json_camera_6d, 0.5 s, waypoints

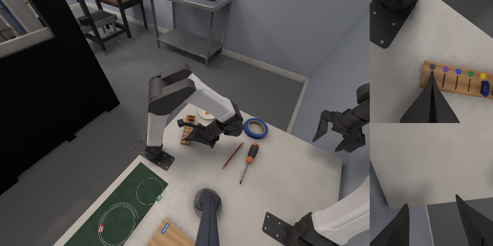R 541 83 562, 0 55 83, -85 -43 29, 75. L 13 70 673, -44 44 78, 20 -80 56, 0. Camera 635, 0 -57 -82
{"right": {"position": [0.541, 0.083, 0.562], "rotation": [-0.522, 0.710, -0.472, -0.853, -0.433, 0.292], "gripper": 0.075}, "left": {"position": [0.013, 0.070, 0.673], "rotation": [-0.877, -0.400, -0.266, 0.196, -0.803, 0.562], "gripper": 0.000}}

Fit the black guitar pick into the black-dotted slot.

{"right": {"position": [0.541, 0.083, 0.562], "rotation": [-0.522, 0.710, -0.472, -0.853, -0.433, 0.292], "gripper": 0.075}, "left": {"position": [0.013, 0.073, 0.677], "rotation": [-0.877, -0.398, -0.268, 0.193, -0.804, 0.562], "gripper": 0.000}}
